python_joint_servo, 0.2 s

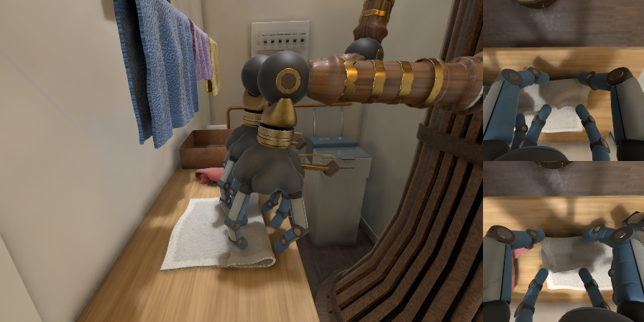R joints -36 11 -4 81 -4 -86 -6, 536 96 901, 12 0 -99, 70 71 8, 97, tips 0 -59 179, 59 0 179, 0 58 179, -59 0 179. L joints 9 -8 -8 102 -1 -86 -46, 513 237 901, 13 0 -99, -70 71 -9, 78, tips 0 49 179, 48 0 179, 0 -48 179, -48 0 179. Torso joints 668. Base. Camera 534 632 1202, 3 -93 -36, -100 -2 -3
right.servo_j([-0.621, 0.188, -0.066, 1.409, -0.064, -1.504, -0.103])
right.gripper.move(0.097)
right.move_thumb(0.000, -0.059, 0.179)
right.move_index(0.059, 0.000, 0.179)
right.move_middle(0.000, 0.058, 0.179)
right.move_ring(-0.059, 0.000, 0.179)
left.servo_j([0.150, -0.144, -0.141, 1.777, -0.020, -1.498, -0.795])
left.gripper.move(0.078)
left.move_thumb(0.000, 0.049, 0.179)
left.move_index(0.048, 0.000, 0.179)
left.move_middle(0.000, -0.048, 0.179)
left.move_ring(-0.048, 0.000, 0.179)
torso.move(0.668)
base.move(0.000, 0.000, 0.000)

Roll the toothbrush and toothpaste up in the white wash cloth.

right.servo_j([-0.618, 0.201, -0.064, 1.370, -0.055, -1.494, -0.107])
right.gripper.move(0.098)
right.move_middle(0.000, 0.059, 0.179)
left.servo_j([0.151, -0.130, -0.139, 1.741, -0.014, -1.494, -0.797])
left.move_index(0.049, 0.000, 0.179)
left.move_middle(0.000, -0.049, 0.179)
left.move_ring(-0.049, 0.000, 0.179)
